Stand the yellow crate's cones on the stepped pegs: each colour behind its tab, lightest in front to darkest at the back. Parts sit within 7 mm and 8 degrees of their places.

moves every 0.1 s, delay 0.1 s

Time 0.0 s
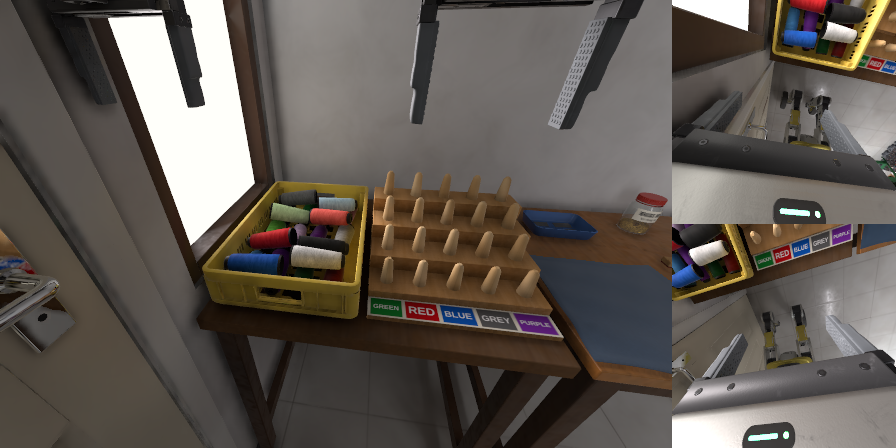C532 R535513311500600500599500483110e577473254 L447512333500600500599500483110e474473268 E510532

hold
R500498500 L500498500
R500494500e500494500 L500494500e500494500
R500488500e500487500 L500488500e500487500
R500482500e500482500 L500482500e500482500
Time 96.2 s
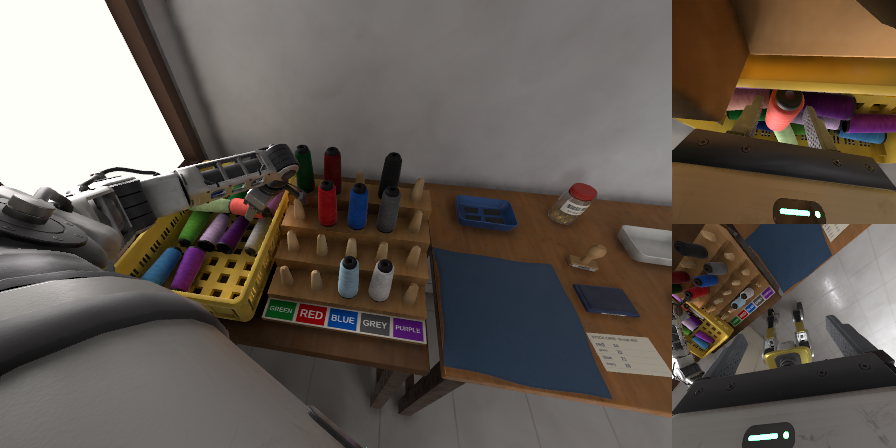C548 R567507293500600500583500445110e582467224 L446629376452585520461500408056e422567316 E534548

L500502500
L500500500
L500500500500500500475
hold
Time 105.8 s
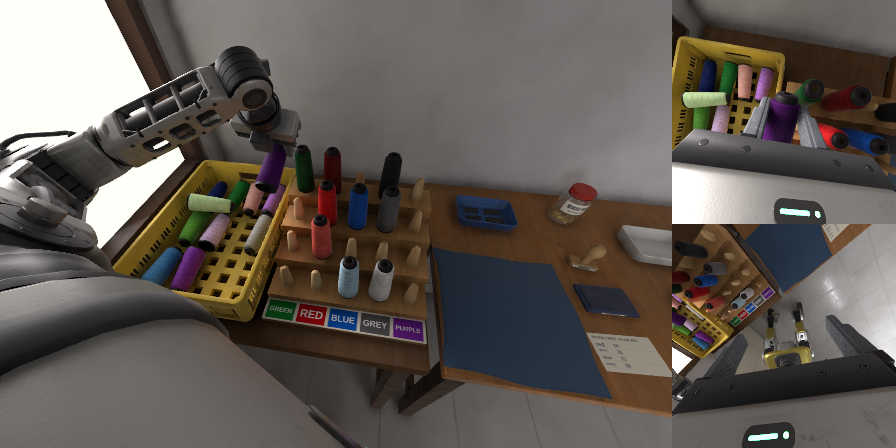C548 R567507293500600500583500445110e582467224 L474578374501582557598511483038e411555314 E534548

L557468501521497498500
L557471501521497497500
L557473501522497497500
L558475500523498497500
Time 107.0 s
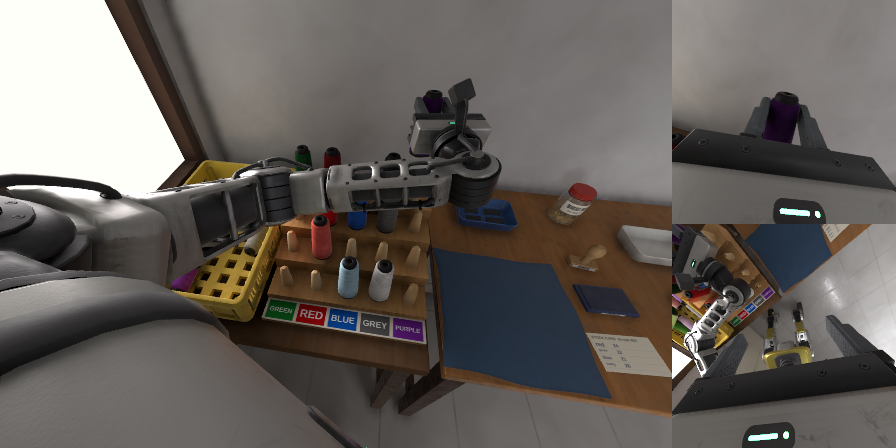C548 R567507293500600500583500445110e582467224 L548555374497493600600500503038e478568323 E534548

L504531501501501500500
L499518501
hold
hold
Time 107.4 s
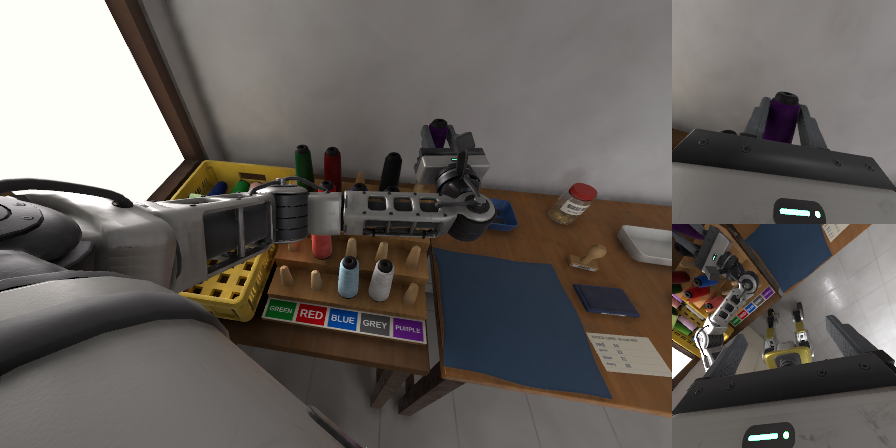C548 R567507293500600500583500445110e582467224 L552567374498487599600500502038e481572319 E534548

hold
L499511500
L500521500
L501528500
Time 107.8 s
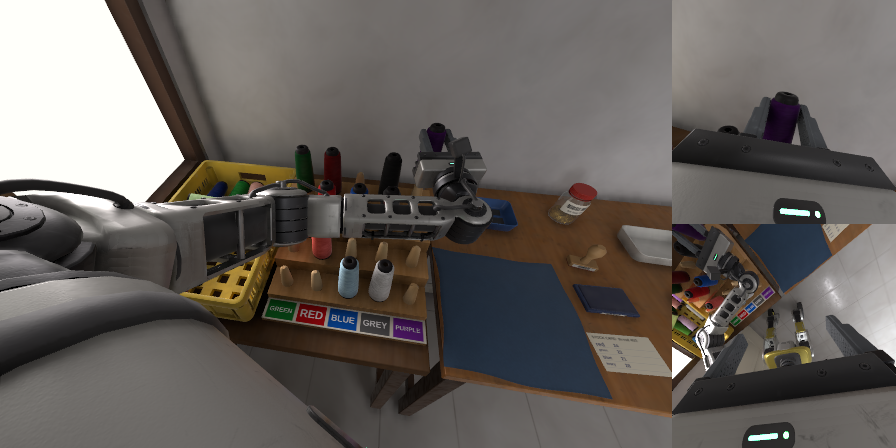C548 R567507293500600500583500445110e582467224 L552570374498487599600500502038e481573318 E534548

L500530500
L499527500
L500522500
L500516500
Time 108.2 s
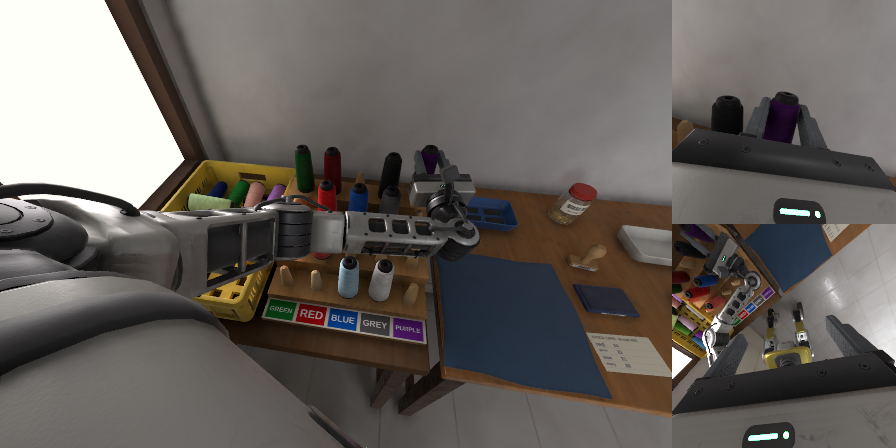C548 R567507293500600500583500445110e582467224 L552582374498487599600500502038e482577314 E534548

L500512500500500500513e503500498
L500506500
L500501500
hold
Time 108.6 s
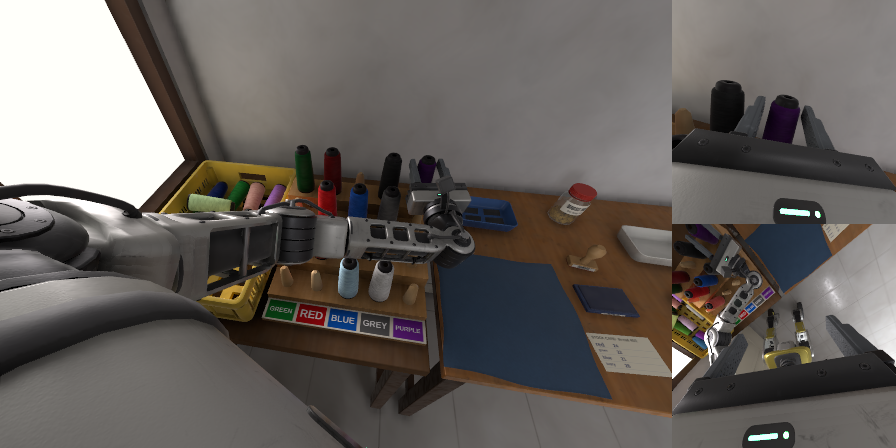C548 R567507293500600500583500445110e582467224 L552587374498487599600500502051e483578313 E534548

hold
hold
hold
hold
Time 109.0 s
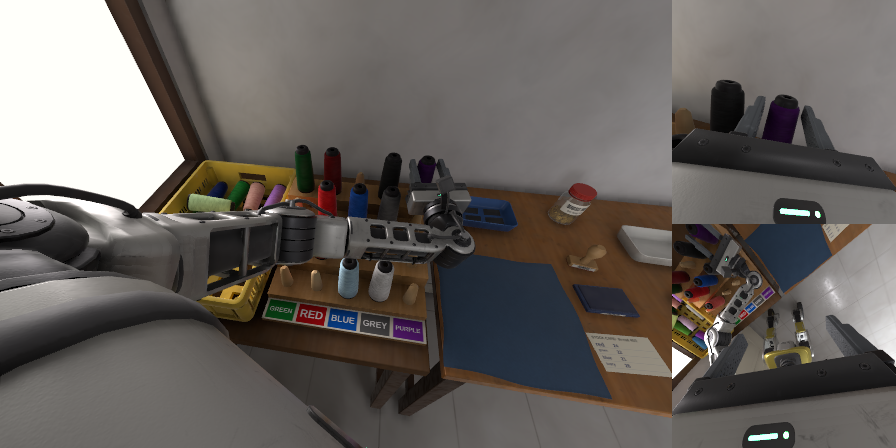C548 R567507293500600500583500445110e582467224 L552587374498487599600500502051e483578313 E534548

hold
hold
hold
hold
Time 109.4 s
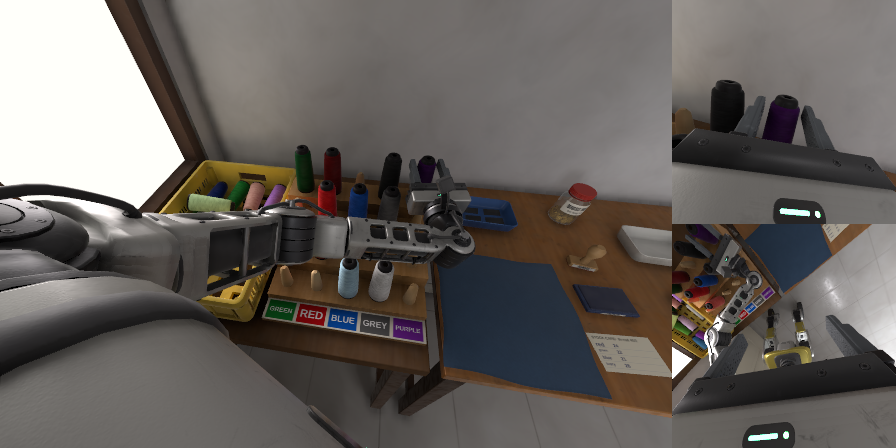C548 R567507293500600500583500445110e582467224 L552587374498487599600500502051e483578313 E534548

hold
L500490500
L499478500
L493465502
L485457504500499501500
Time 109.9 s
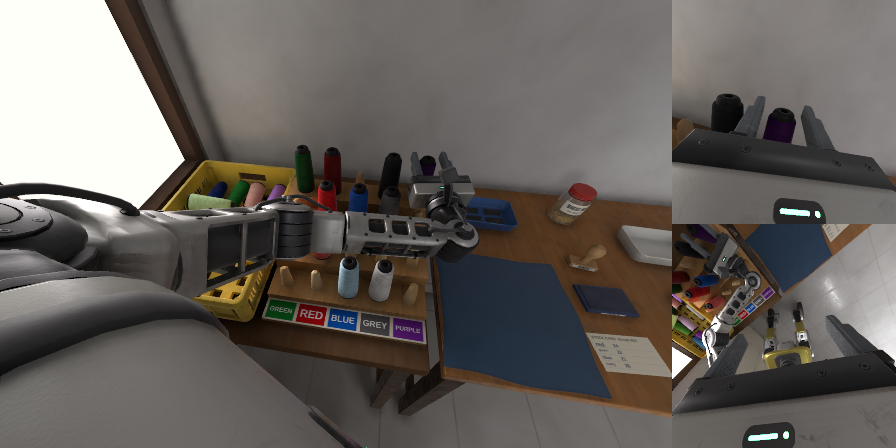C548 R567507293500600500583500445110e582467224 L552580374498487599600500502051e482577314 E534548

L471455507500499503500e470486522
L457461510499499507500e457485523
L446472512496496513500e451485519
L441483512493494518503e451485513
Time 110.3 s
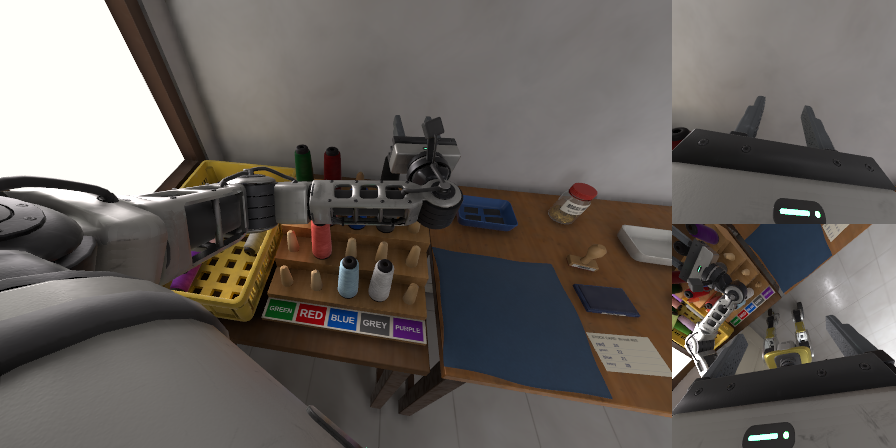C548 R567507293500600500583500445110e582467224 L537562377497489599600508504051e469571323 E534548

L440493512489492522500e453484509
L441501511485491524500e457483506
L442506510482491524500e461483503
L443509509480492524500e463482501
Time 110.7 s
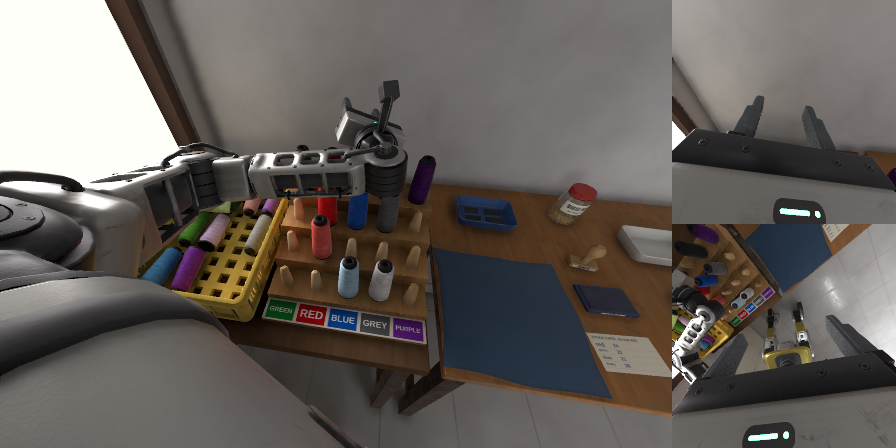C548 R567507293500600500583500445110e582467224 L510560382487505599590542509054e448564327 E534548

L444512508478493523500e465481499
L445515507476494522504
L445518505475496521500
L445520504474497520500
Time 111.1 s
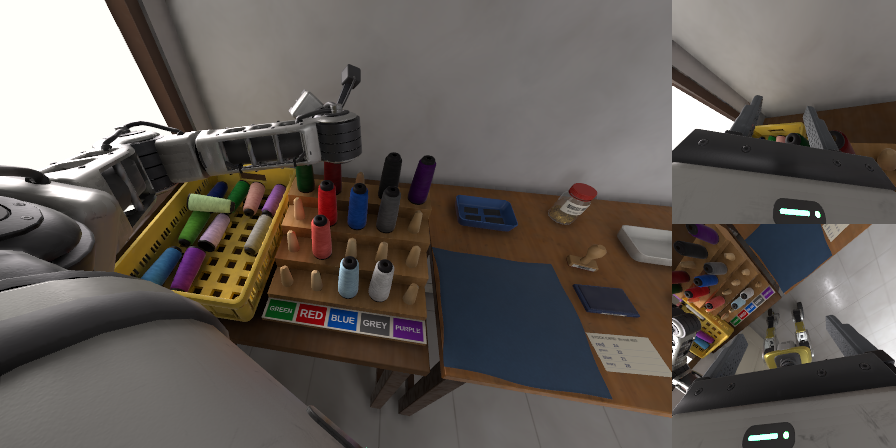C548 R567507293500600500583500445110e582467224 L486565385472532591570572497058e432556327 E534548

L447521504473499519500
L449523503472500518500
L450525502472502516500
L450526501471503515500
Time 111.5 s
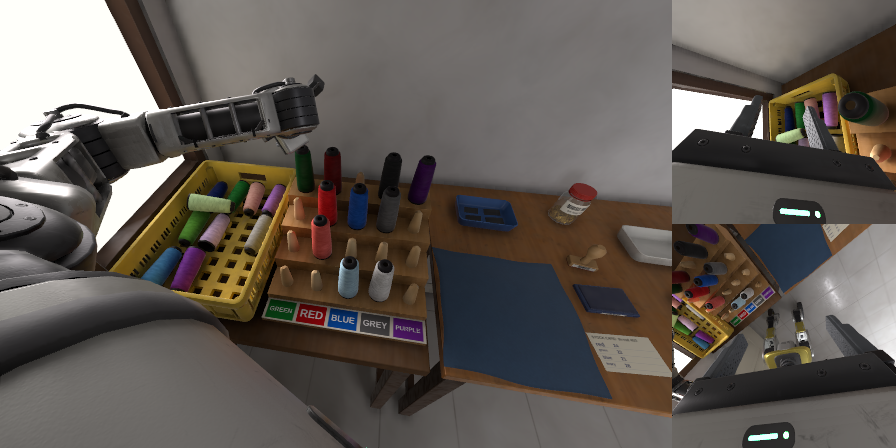C548 R567507293500600500583500445110e582467224 L462575387459556572548580465058e418548323 E534548

L451527500469505514500
L454529499468506513500
L457530498467507511500
L459531497466508508500
